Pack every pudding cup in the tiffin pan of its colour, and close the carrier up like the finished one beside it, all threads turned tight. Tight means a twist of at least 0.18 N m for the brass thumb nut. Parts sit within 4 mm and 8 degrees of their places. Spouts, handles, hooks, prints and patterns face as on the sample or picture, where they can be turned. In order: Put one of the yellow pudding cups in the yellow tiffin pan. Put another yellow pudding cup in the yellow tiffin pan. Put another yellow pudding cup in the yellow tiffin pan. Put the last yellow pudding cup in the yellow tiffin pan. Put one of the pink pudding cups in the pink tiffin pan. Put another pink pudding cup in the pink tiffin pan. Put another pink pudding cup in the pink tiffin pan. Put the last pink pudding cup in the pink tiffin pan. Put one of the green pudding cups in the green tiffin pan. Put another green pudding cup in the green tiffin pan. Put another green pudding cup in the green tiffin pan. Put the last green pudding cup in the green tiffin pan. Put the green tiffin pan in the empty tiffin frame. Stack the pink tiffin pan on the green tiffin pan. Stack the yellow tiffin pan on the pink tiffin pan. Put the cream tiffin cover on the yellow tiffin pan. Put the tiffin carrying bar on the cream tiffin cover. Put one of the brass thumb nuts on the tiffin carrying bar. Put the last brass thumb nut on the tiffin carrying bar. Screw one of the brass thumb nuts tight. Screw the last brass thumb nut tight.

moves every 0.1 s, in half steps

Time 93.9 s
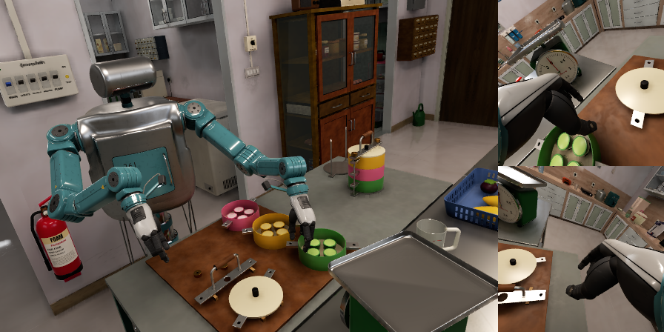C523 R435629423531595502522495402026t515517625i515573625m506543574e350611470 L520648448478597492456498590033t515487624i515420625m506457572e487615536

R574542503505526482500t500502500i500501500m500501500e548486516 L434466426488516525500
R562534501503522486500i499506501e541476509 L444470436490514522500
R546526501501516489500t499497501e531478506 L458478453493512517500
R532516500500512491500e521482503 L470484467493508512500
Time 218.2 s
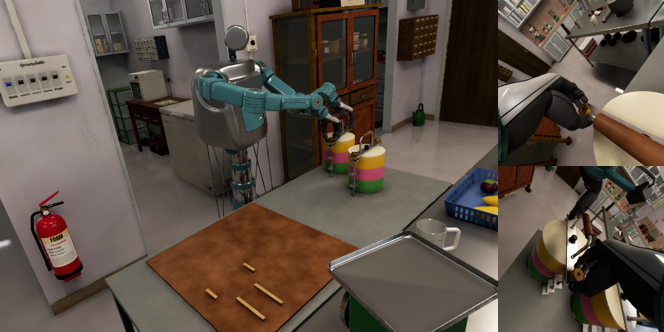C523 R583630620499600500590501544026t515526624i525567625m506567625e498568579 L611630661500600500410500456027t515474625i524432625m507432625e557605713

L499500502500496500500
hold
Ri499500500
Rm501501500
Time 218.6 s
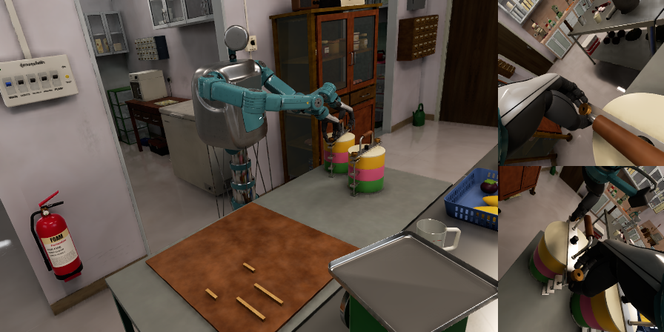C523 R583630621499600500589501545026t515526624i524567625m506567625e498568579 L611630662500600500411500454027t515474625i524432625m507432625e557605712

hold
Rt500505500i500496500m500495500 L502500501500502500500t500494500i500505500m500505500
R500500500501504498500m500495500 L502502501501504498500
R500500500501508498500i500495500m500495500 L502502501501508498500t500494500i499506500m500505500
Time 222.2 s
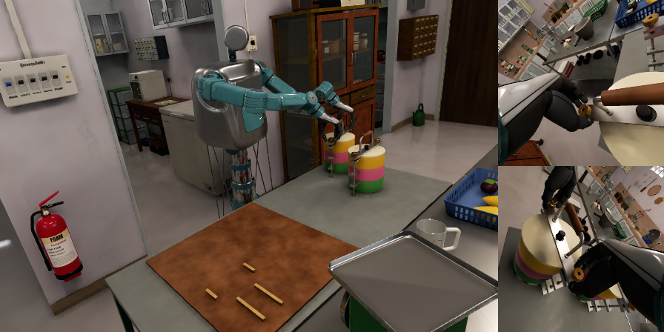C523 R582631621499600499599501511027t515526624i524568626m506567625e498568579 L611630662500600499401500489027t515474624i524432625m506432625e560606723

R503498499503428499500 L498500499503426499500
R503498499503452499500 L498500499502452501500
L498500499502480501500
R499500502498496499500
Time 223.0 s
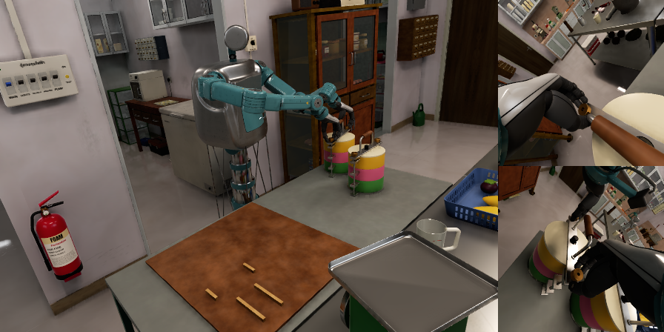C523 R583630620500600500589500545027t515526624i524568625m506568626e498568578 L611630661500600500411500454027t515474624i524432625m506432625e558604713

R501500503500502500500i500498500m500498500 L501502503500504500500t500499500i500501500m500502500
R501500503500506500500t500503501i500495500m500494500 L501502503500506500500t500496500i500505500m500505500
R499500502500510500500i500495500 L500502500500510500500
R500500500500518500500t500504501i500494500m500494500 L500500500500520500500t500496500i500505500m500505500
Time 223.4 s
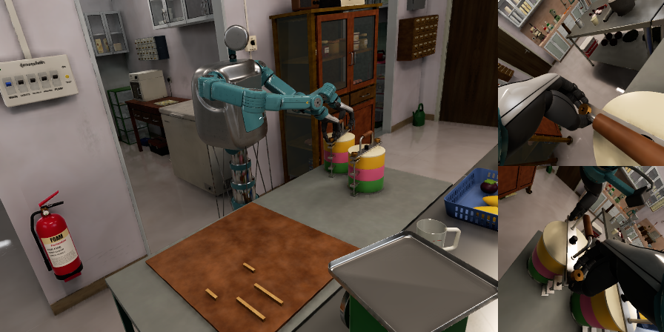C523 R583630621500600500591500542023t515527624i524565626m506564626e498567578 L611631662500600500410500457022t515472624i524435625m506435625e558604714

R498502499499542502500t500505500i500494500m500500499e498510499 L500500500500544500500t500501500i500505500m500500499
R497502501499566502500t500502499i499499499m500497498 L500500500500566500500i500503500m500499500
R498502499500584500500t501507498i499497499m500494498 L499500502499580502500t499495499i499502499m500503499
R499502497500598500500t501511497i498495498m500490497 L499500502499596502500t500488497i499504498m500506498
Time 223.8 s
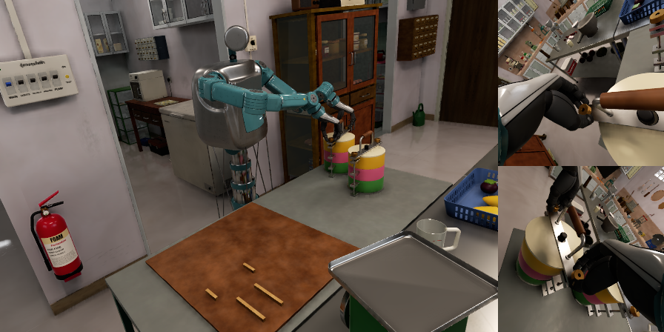C523 R583631621500600500600500500019t515530624i524563626m506565626e499569580 L612631662500600500400500500021t516473624i524438626m506436625e560607725

R499500497498608499500t501514496i498492498m500489496 L498500499500608500500t501484495i499507497m500508497
R498500499498612499500t500513496 L500500500500612500500t501486496i499507498e522478579
R498500499500614500500 L500500500499612502500
R498500499499614502500 L500498500499612502500
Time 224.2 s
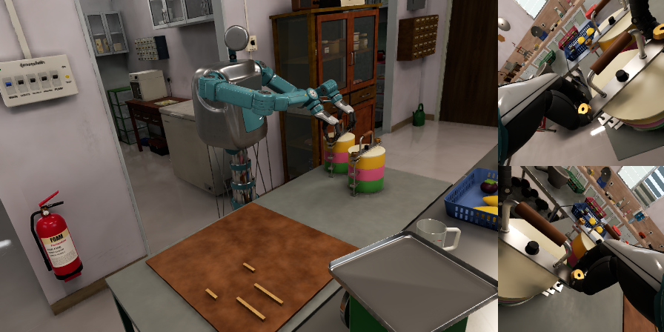C523 R583630621500600501570500428017t516530624i524562626m507563626e508574592 L611631662500600501431499572017t516470624i524438625m507437625e564603741

R498500499499612502500 L500498500497610501500t500487497i498507498
R498500499499604502500i499494498e543500605 L500498500497604501500
R496500500499596502500e539482605 L500498500499596502500
R496500500499564502500 L501498498499564502500
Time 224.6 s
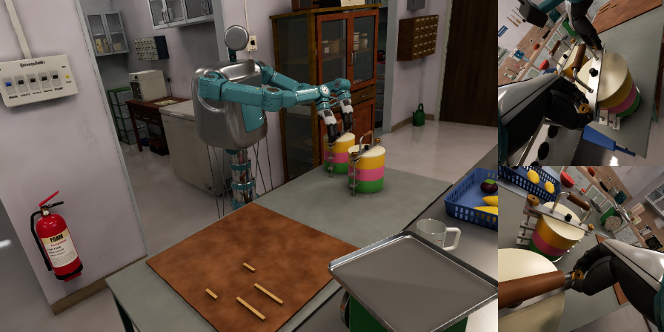C523 R583631621500600501501501400017t516530624i524561625m507563626e517574614 L611631662500600500499500600017t517470624i524438625m507438625e569595739

R497500501499526502500 L501498498498528499500
hold
R497498501500500500500
Lt498487496
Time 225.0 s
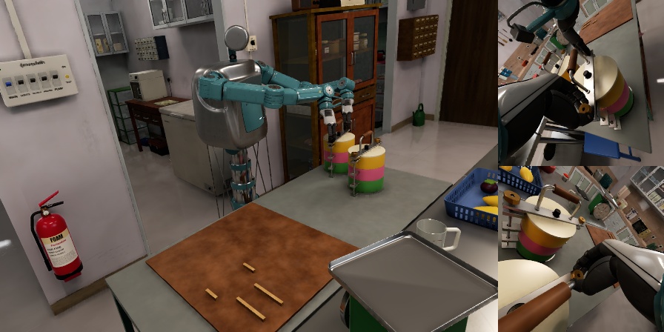C523 R583631621500600500489500401017t516530624i524561625m507563626e519573619 L611631662500600500511500599017t517470624i524438625m507438625e570594737

R497500501
R500500500500500500500
hold
hold
hold
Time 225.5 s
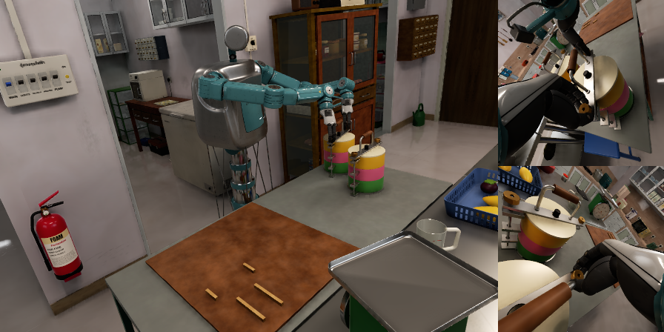C523 R583631621500600500488500401017t516530624i524561625m507563626e519573619 L611631662500600500511500599017t517470624i524438625m507438625e570594737

R500500500500500500500
Rt498514496m499492497 Lt497487496i499507498m500505498
hold
hold
hold
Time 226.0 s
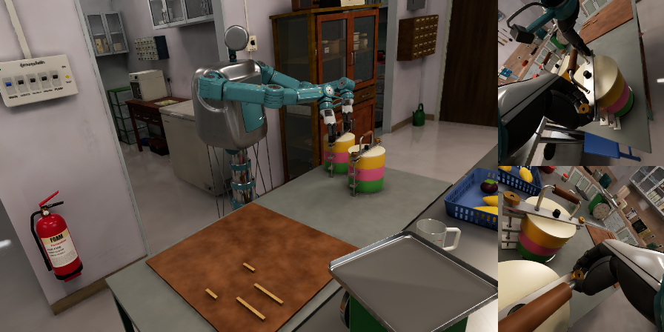C523 R583631621500600500488500401017t515530624i524561625m506563626e519573619 L611631662500600500511500599017t516470624i524438625m507438625e570594737

R497500501500496500500t500508498i500497499m500495498 L500498500502496501500t499493498i499504499m500503499
R497498501502490501500t500501500i500499500m500499500 L500498500502492501500t500499500i500501500m500501500
R497500501502486501500t500499500i500501500m500501500 L500498500500488500500t500501500i500499500m500499500
R497500501500480500500t499498500i500501500m500502500 L500498500500478500500t500501500i500498500m500498500
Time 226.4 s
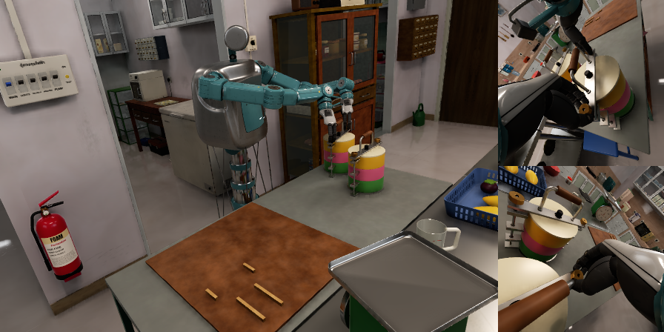C523 R583631621500600500494500400019t517529625i524562626m506564626e518573617 L611631662500600500506500600020t516472625i525437626m507437625e570594738

R500500500500446500500t499498500i500502500m500502500 L500500500500446500500t500501500i500498500m500498500
R501500498500410500500t499498500i499502500m500503500 L498502499500410500500t500502500i500497500m500497500
R498498499500392500500t500497500i499503500m500503500e457486390 L496502500500392500500t500503500
R496500500500388500500 L497498498500388500500t500502500
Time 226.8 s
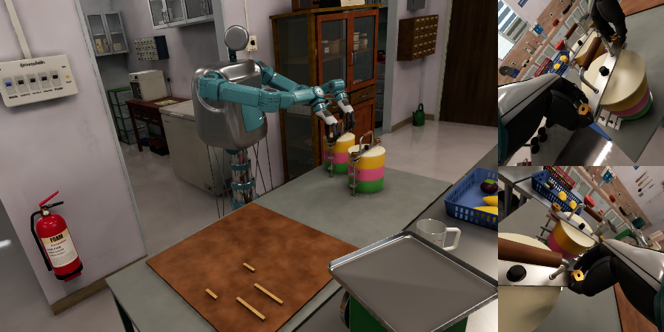C523 R583630621500600500548499412025t516526625i523565626m506567626e512573599 L611631662500600501452499588025t516474625i525434626m507434625e566600744

R498500499502386501500t500499500i500503500 L501498498500386500500t500500499i499498500m500499500
R500500500502388501500e446482421 L501500498500386500500t500499500
R500500500502390501500 L501502498500388500500
R500500500502392501500t499501500 L500500500500392500500t499500500m500499500
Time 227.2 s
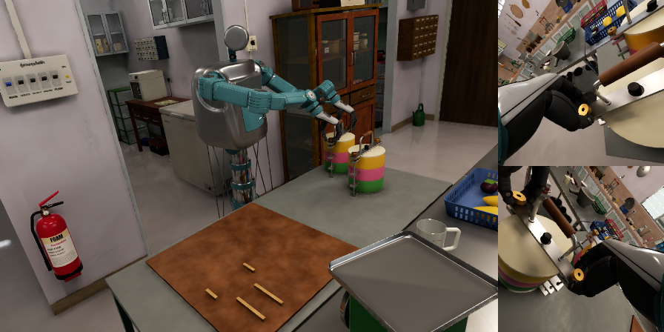C523 R582631621499600499597501475028t516525625i523568626m506568626e502569583 L611630662499600499403499525027t516474624i524432626m507433625e562605733

R501500498503404499500e477476468 L500500500501404498500
R504498498503420499500m500500499 L500500500503416499500
R505496499501430498500 L500502500502426501500
R505496499501452498500 L498500499502452501500
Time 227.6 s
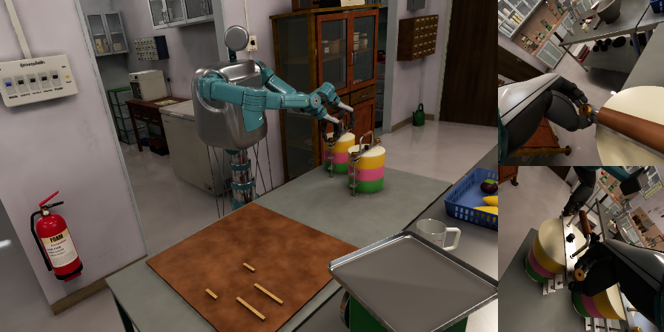C523 R582631621499600500593501537027t515526625i523568626m506568625e498566578 L611630662500600499407500462027t515474624i524432626m507432625e559605716

R501500498501478498500 L497500501502480501500
R500500500 L499500502
hold
Rt500503499i500497499m500499500 Lt500499500i500503500m500502500
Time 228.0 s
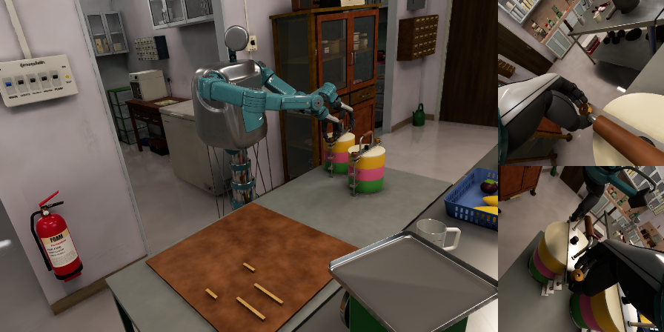C523 R583630621500600500589500546027t515526625i523568626m506568625e498567578 L611630662500600500411500454027t515474624i524432626m507432625e559604714

R500502500500504500500t500506499i500494499m500495500 L500502500500504500500t500496500i500506500m500505500
R500502500500506500500t500505500i500494500 L500502500501506498500i500506500
R500500500500510500500i500501500m500495500 L500502500501510498500t500496500i500506500m500505500
R500500500500516500500t501500500i500500499m501500500 L498500499500516500500t500501500i500502499m500501499
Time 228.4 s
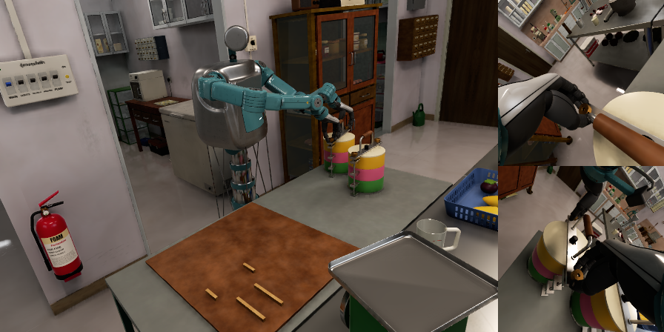C523 R583631621500600500590500543020t515529624i524564626m506564625e498567578 L611630662500600500410500457021t515471624i524437626m507435626e559604715

R500502500499536502500t501506498i500497499m500498499 L498500499499538502500t500496499i500504499m499503499
R499502502499562502500t501509497i499494499m500497498 L500502500500562500500t500490497i499506498m499505498
R499500502500578500500i499495499 L500500500500578500500t501486496i499508497m499507497
R501498503501594498500t502509498i499494499m500495499 L499500502500594500500e516498585
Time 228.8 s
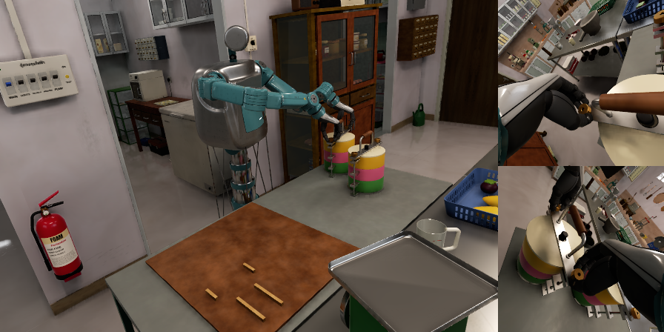C523 R583631621499600500600501504018t514531624i524564625m506564625e499566579 L611631662500600500400500497018t516470624i524438625m506437625e560606725

R502498501500606500500t503510497i499493498m500495498 L499500502500606500500i499507498m500507498
R502498501498612499500t503512497m500494498 L499500502499612502500
R502498501498614499500t503513496i499493498 L502500501499612502500
R502498501500616500500e556516592 L502500501499612502500
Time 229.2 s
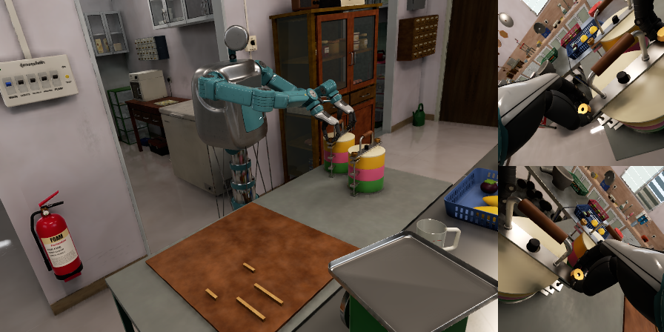C523 R583631621500600500573500432017t514530624i524563625m507562625e508570591 L611631662500600501428500569017t516470624i524439625m506437625e564603742

R502498501500614500500 L502500501499610502500
R502498501497606501500 L502500501499604502500
R502498501499598502500 L502500501497598501500
R500498500500572500500 L501498498498572499500
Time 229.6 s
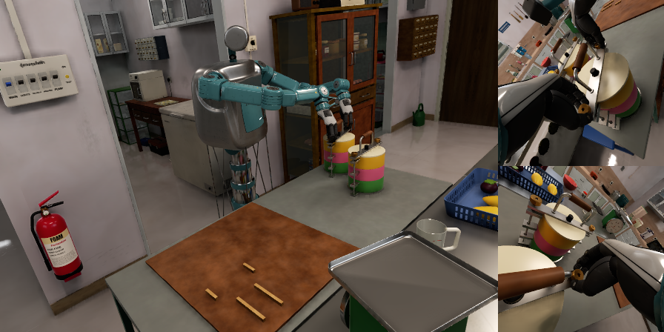C523 R583631621500600500513500401017t513530624i524563625m507562625e517573613 L611631662500600501487499599017t516470624i524439625m506437625e570595741

R500498500500534500500 L501498498498534499500t499487496
Rt505514496 L501498498500510500500
hold
Rt505511497i499495498m499496498
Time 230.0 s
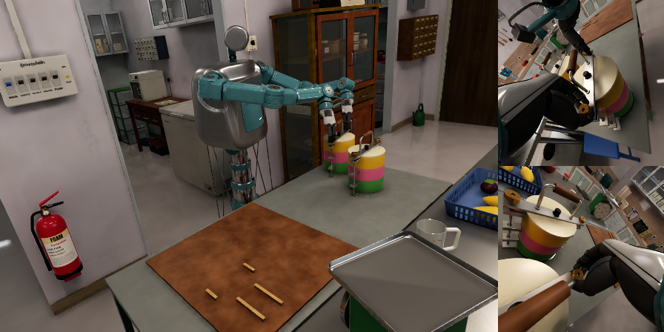C523 R583631621500600500489500401017t514530624i524563625m507562625e519573618 L611631662500600500511500599017t517470624i524439625m506438625e571593738

Rt504509498i499496499m499497499 Lm500505498
R500498500500498500500t502505499i499498499m500499499 L501500498500496500500t499494499i499503499m500503499
R500498500500494500500t499500500i500499500m501500500 L501500498501492498500t500501500i500499500m499500500
R501498498500490500500t499499500i500501500m501501500 L501500498501490498500m500499500
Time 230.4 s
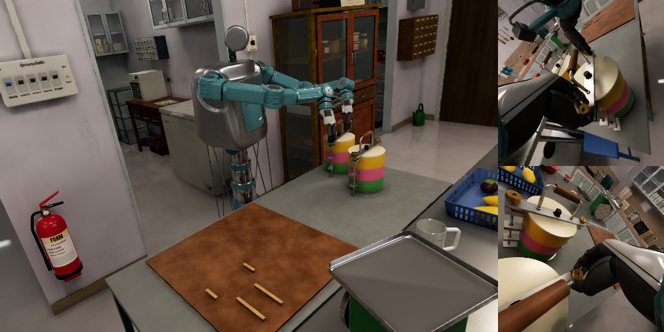C523 R583631621500600500491500400019t515530624i524565625m506563625e518573617 L611631662500600500509500600019t516472624i524438625m506437625e571594738

R501498498500488500500t499498500i500501500m500502500 L500500500500486500500t500501500i500498500m500498500
R502500501500464500500t500498500i500502500m500503500e490492457 L500500500500462500500t500501500i500498500m500497500
R502500501500426500500i500502500 L502502501502426501500t500502500i500497500m500497500
R498500499499400502500 L500500500502400501500
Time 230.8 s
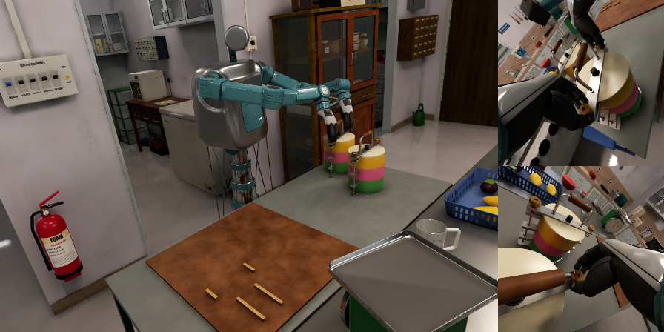C523 R583630621500600500521500402024t514527624i524566625m507566625e516572608 L612631662500600501479499598023t516473624i524436626m506434626e569596743

R497500498500390500500m500501500 L498500499500390500500t500501500i500498500
R497502501502388501500e448482401 L498500499498388499500t500499500m500499500
R497502501502388501500 L499500497498386499500i500498500m500498500
R500500500502388501500i500501500m500501500 L501500498500388500500t499500500
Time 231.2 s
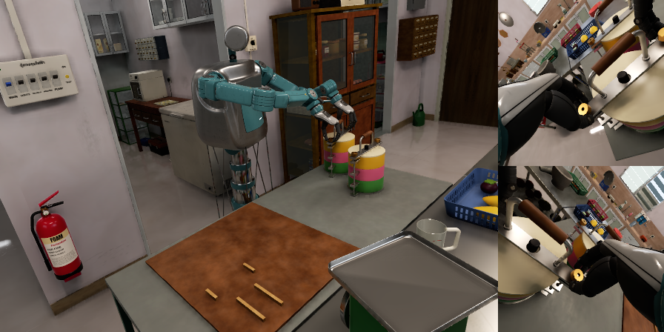C523 R583631621500600499585500448025t514527624i524567625m507567625e506569588 L611631662500600500415500553026t516474624i524433626m506433626e565603740

R501500498502390501500t501499500e454482444 L501498498500390500500
R501500498502398501500e469472462 L500498500501398498500
R501498498503414499500 L498500499503412499500
R503500499503426499500 L498502499502424501500
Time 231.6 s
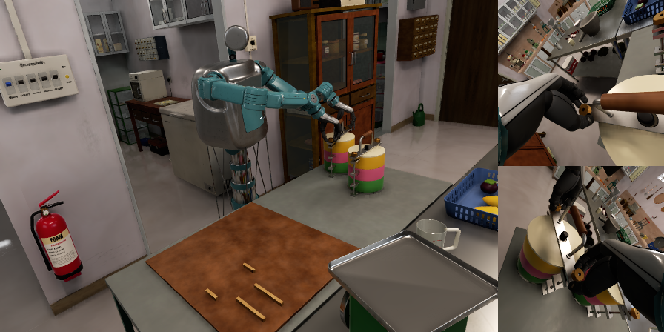C523 R582631621499600499598501518027t515526624i524568625m507568625e499565579 L611631662500600499402500483027t516474624i524433626m506432626e561605723

R503498499501440498500 L500500500502436501500
R503500499501464498500e501500503 L499500502502464501500
Li499500500
L500500500
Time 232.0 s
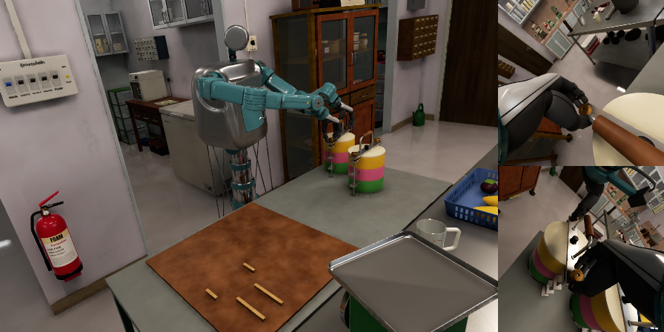C523 R583630621500600500589500545027t515526624i524568625m507568625e499565579 L611630662500600500411500455027t516474624i524432626m506432626e560602715

R499500502 L498502499500500500500
hold
L500500500
R500500500t500504500i500496500m500497500 Lt500497500i500504500m501504500
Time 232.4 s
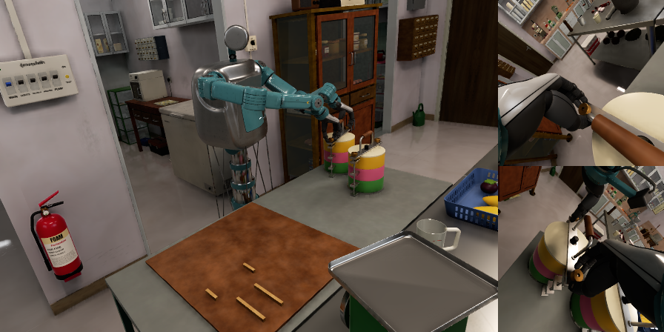C523 R583630621500600500589500545027t515526624i524568625m507568625e499565579 L611631662500600500411500455027t516474624i523432626m506432626e560603715

R500500500500504500500t500505500i500495500m500495500 L502500501500504500500t500495500i500505500m501505500
R500500500500508500500i500495500 L500502500500508500500i500506500m500505500
R500500500500512500500t500499500i500495500m500495500 L500502500500512500500t500499500i500501500m500506500
R500502500500522500500t500501500i500499500m500499500 L500502500500522500500t500497499i500503499m500502499
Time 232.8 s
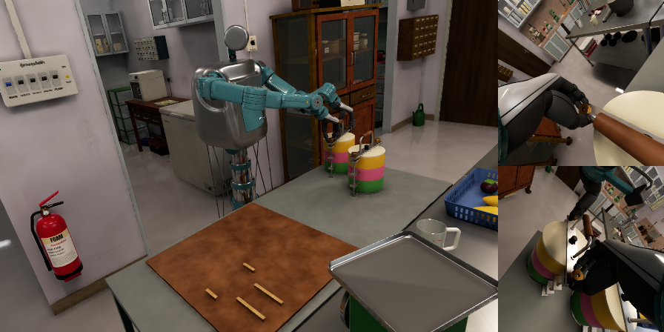C523 R583630621500600500591500541021t515528625i524563626m507564626e499565579 L611631662500600500409500459020t516471625i524436626m506436626e560603716

R498502499499546502500t501507498i499498499m500498499e502502501 L498502499500546500500t500491498i499505498m500504498
R498502499499566502500t501514497i499496499m499496498 L498500499500568500500t500488497i499507498m500504497
R500500500500582500500t501514496i499493498m499493497 L500500500500582500500t500490497i499505498m500504498
R501500498498598499500m499492497 L500500500500596500500
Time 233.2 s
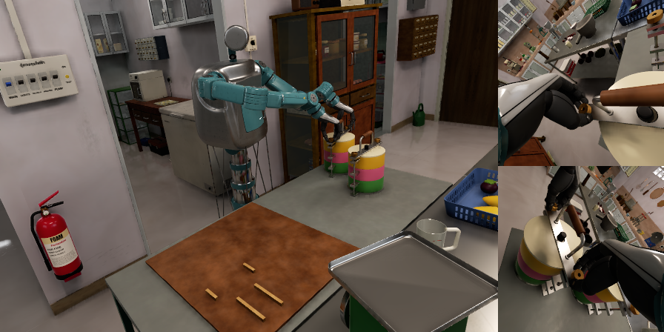C523 R583631621499600500600501506018t515531624i524563626m506564625e500566580 L611631662500600500400500494018t516470624i524436625m507437625e562605728

R501500498498608499500i499492498m500491497e541510549 L500500500500606500500i499506499
R501500498500614500500 L500500500500612500500
R501500498500614500500t501513497 L500500500499612502500t501490497i499506498
R499500497498614499500t501514496e552518594 L500500500499612502500t501488497i499507498m500505498
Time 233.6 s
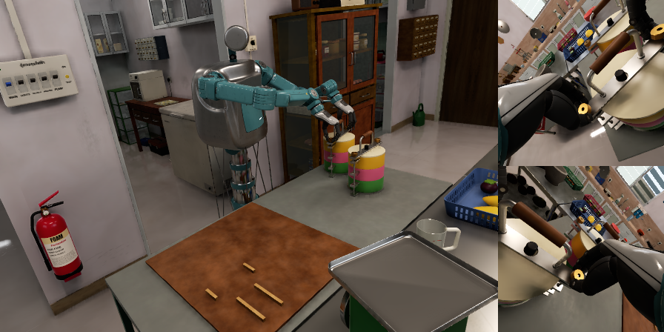C523 R583631621500600501568501427017t515530624i524561625m507563625e510569593 L611631662500600501432500573018t515470624i524437626m507437625e565601743

R498500499498610499500 L500500500499610502500t501487497
R498500499500602500500 L500500500500604500500i499507498
R498500499499592502500 L501498498498594499500
R498500499499560502500 L499498497497560501500
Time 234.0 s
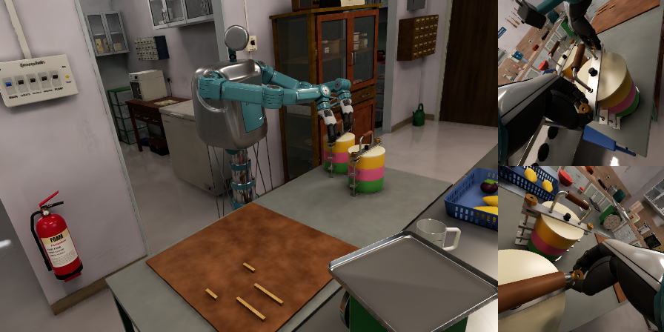C523 R583631621500600501499501400017t515530624i524561625m507563625e518572615 L612631662500600500500500600018t516470624i524437625m507437625e570594741

L498498499499524502500
hold
L498498499501502498500
hold
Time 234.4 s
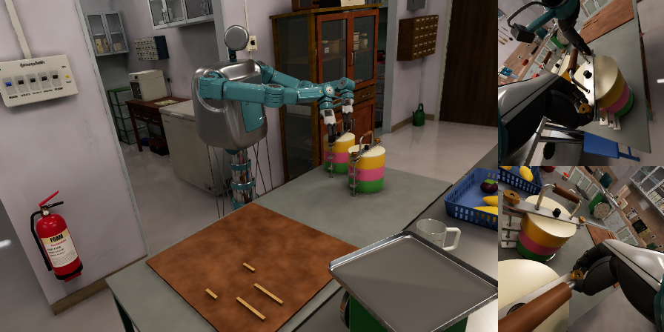C523 R583631621500600500489500401017t516530624i524561626m507563625e519572619 L612631662500600500511500599018t517470624i524437625m507438625e571593738

hold
hold
Lt498487496
Rt500508498i499497499m500496499 L498498499500498500500t499493498i499504499m500502499
R500500500500494500500t500501500i500499500m500499500 L498500499500494500500t500499500i500501500m500501500
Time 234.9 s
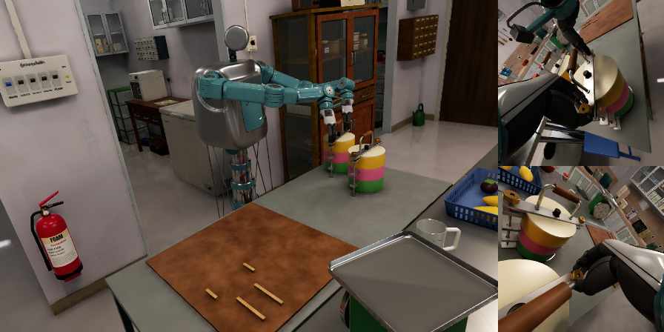C523 R583631621500600500489500401017t516530624i524561626m507563626e519572619 L611631662500600500511500599018t516470624i524437625m507437625e571593739

R500500500500488500500t500499500i500501500m500501500 L498500499500490500500t501501500i500499500m500499500
R498500499500486500500t500498500i500501500m500501500 L498500499500488500500t501501500i500498500m500498500
R501500498500468500500t500498500i500502500m500502500e492492458 L500500500502470501500t501501500i500497500m500497500
R501500498500432500500t500498500i500502500m500503500 L500500500502434501500t501502500i500497500m500497500
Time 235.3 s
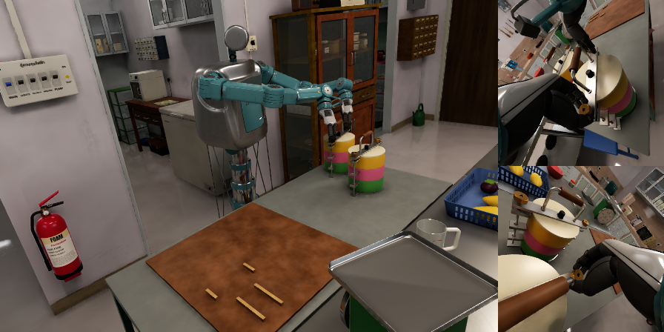C523 R583631621500600500502500400022t516528625i525564626m507565626e518572614 L612631662500600500498500600023t516473625i524435626m507435625e570594741

R498500499500404500500t500497500i500503500m500503500 L497502501500404500500
R497500498502390501500e456482392 L497500498498390499500
R498500499502388501500i500503500 L499500497498388499500t499500500i500499500m500499500
R500500500502388501500t499500500 L501500498500386500500
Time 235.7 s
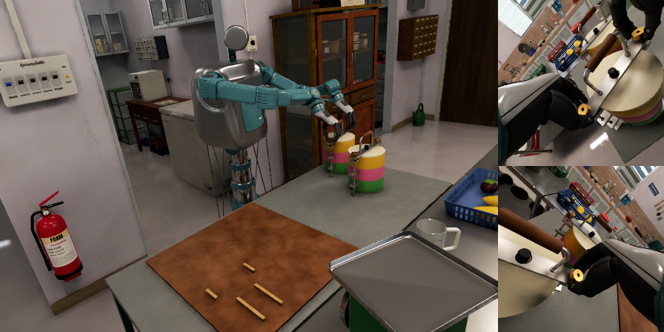C523 R583631621499600499570500428027t516525625i525567626m507568626e510569593 L611631662500600500431500572026t517474625i524433626m507433625e566600744

R500500500503386499500e449486425 L500500500500386500500
R501498498503386499500i499500500 L500500500500386500500t499500500
R501498498503394499500e467472458 L500500500500392500500
R501498498501410498500 L501500498501408498500
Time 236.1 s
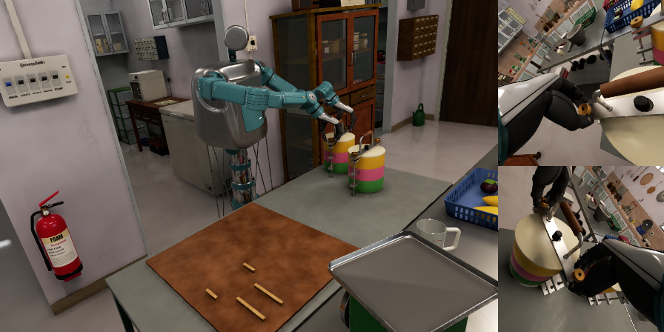C523 R582631621499600500600501501028t515525625i524568626m507568626e500565580 L611631662500600499400500499027t516474625i524432626m507433625e563604728

R504498498501424498500 L500500500503422499500
R504498498501436498500 L500500500502434501500
R504498498501460498500 L500500500502462501500
hold
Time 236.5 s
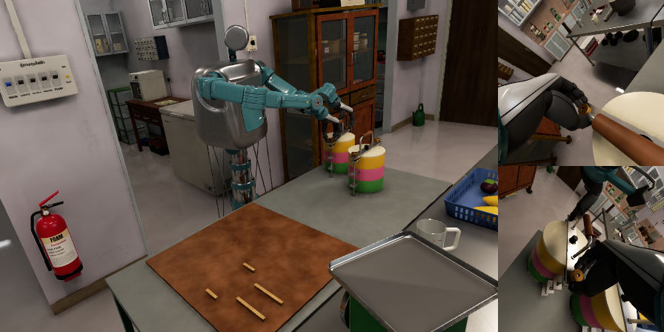C523 R583631621500600500590500544028t515525625i524568626m507568626e499565579 L611631662500600500411500455027t515474625i524432626m507433625e560602715

L499500502500498500500
L497502501500500500500
R500500500 L498502499
hold
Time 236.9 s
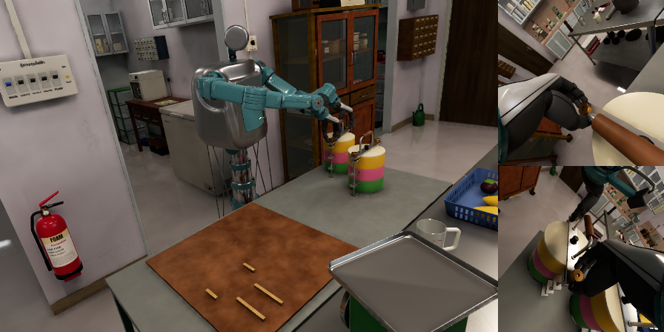C523 R583631621500600500589500545028t515525625i524568626m507568626e499565579 L611631662500600500411500455027t515474625i524432626m507433625e560602715

Rt500501500i500498500m499498500 Lt500499500i500501500
R500500500500502500500t500506500i500493500m499493500 L500500500500502500500t500494500i500506500m500504500
R500500500500504500500 L500500500500504500500
R500500500500508500500t500506500i500493499m500493499 L502500501500508500500t500494500i500506500m500505500
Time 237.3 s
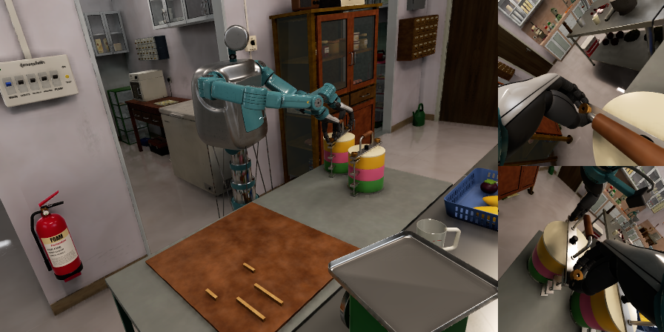C523 R583631621500600500590500544020t515528625i524564626m506563626e499565579 L611631662500600500410500456020t516471625i524436626m507434625e560602715

R500500500500514500500t500502499i500496499m500498499 L500500500500514500500t500499500i500502500m500501500
R497502501499532502500t501507498i499494498m500496498 L500500500500532500500t500493498i499503499m499502499
R497502501499554502500t502513496i498492497m500494497e499516502 L500502500500554500500t501487496i499506498m499505498
R497502501500570500500t503515496i498491497m500493497 L499500502500570500500t501485495i499507497m499506497
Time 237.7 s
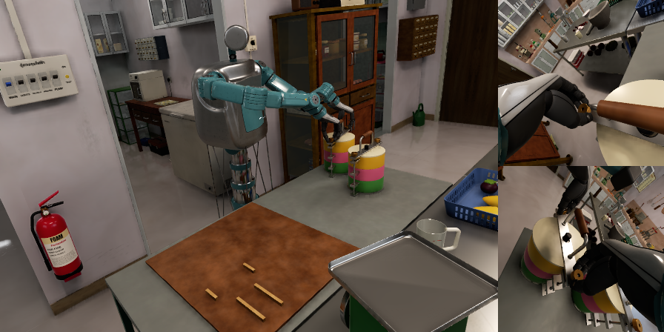C523 R583631621499600500599501516017t514530624i524563626m506562626e499565579 L611631662500600500401500484017t516469625i524438626m506436625e561604722

R500500500500586500500 L501500503500584500500
R500500500500600500500i498490497 L502500501499600502500t500485496i499508498m500507498e519492587
R500500500500610500500m500493497 L502500501499610502500
R502500501498614499500e552510571 L502500501500612500500t499486496
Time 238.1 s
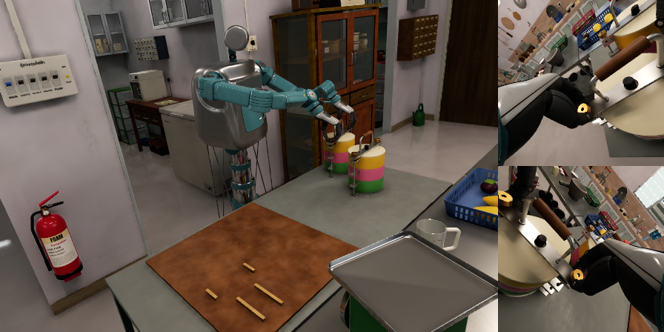C523 R583631621499600501589501455017t514530624i524563626m506562625e504569586 L611631662500600501411499546017t516469625i524438625m506436625e565603738

R502500501498614499500 L502500501500614500500
R502500501498614499500 L502500501499614502500
R500500500500610500500 L503500502497608501500
R502500501500602500500 L504500500497600501500
